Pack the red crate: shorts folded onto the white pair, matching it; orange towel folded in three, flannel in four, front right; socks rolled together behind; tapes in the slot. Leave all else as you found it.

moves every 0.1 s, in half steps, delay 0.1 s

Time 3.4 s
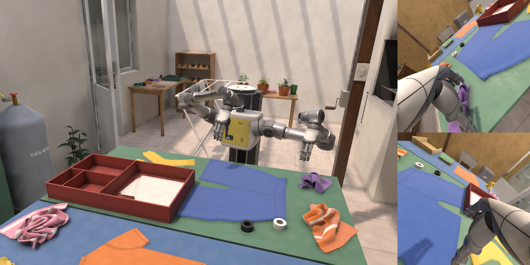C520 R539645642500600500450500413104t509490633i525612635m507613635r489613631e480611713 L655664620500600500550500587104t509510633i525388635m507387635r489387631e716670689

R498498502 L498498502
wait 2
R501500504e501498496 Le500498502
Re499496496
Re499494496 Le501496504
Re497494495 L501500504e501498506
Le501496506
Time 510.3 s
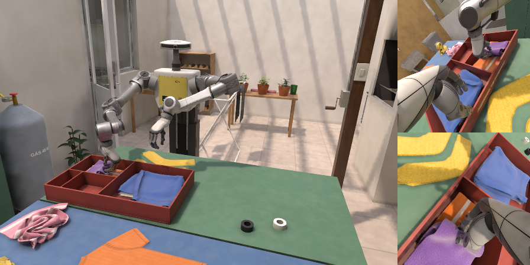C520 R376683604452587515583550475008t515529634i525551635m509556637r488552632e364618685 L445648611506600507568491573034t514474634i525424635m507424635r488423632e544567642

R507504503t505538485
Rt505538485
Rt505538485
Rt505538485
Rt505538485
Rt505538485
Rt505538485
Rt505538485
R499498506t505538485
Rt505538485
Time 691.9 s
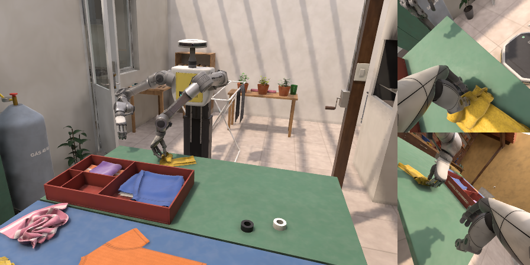C520 R374673702506597475524474406040t514523634i525579635m507579636r489579631e346628824 L447687661539591486586459470003t517459634i526439636m507439636r489444632e510571675

L516482497509494525500t504467484
L516486497507494525500t504467484
L518486498507494525500t504468485
L518486498507492525500t504468485
L518486498507492525500t504468485
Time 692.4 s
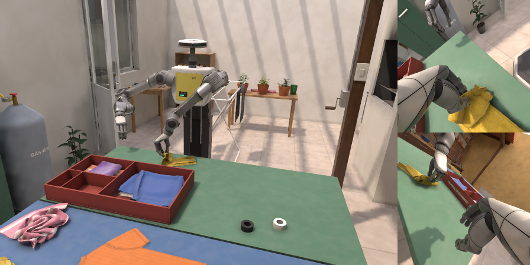C520 R374673702506597475524474406040t514523634i525579635m507579636r489579631e346628824 L450684660518598494595481474003t517458634i523439636m507439636r489446632e528571671

L520488498507492525500t504468485
L520490498507494525500t504468485
L520492498507494523500t504468484e565530496
L520494498505492523500t504468484m499513494e563532499
L518494498505492525500t504468484e570544501
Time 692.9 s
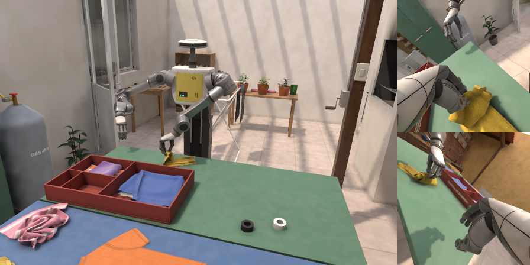C520 R374673702506597475524474406040t514523634i525579635m507579635r489579631e346628824 L453681659496600501598504480003t517458634i523439636m506439636r489446632e545576669

L520496500505492525500t504468485e577556504
L522500499505492525500t504468485e573562509
L522500499503492526500t504468485e577568514
L522500499503490526500t504468485i498522491
L524500499503490526500t504468485
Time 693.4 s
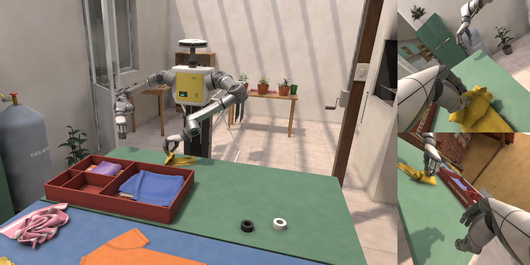C520 R374673702506597475524474406040t514523634i525579635m507579636r489579631e346628824 L457681659473596503595528488002t517457634i521438636m506439636r489446632e565591672

L524500499503490526500t504468484
L525504501503492524500t504468484
L523504501503492524500t504468484
L520502500503492522500t504468484
L516502501500492518500t504468484
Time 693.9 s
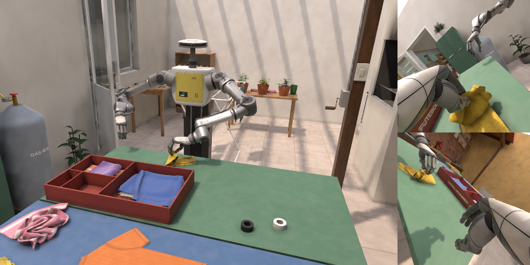C520 R374673702506597475524474406040t514523634i525579635m507579636r489579631e346628824 L462681658453588502588547496002t517457634i518439636m506440636r489447631e582612683

L513502501499494515500t504468484
L509500502500496510500t504468484
L505500503t504468484
Lt504468484
Lt504468484
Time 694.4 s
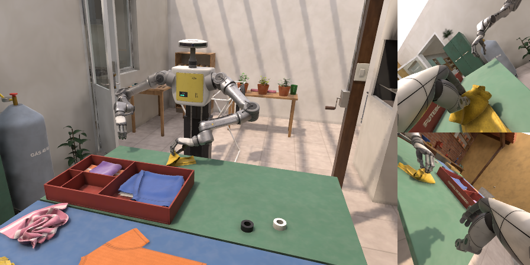C520 R374673702506597475524474406040t514523634i525579635m507579636r489579631e346628824 L464682657446584500584554499002t517457634i518439636m506440636r489447631e586620688

Lt504468484
Lt504468484
Lt504468484
L500498502t504468484
Lt504468484
L500498502t504468484
Lt504468484
Lt504468484
Lt504468484
L505498503500498502500t504468484
L509500502501498506500t504468484
L515502503500496510500t504468484
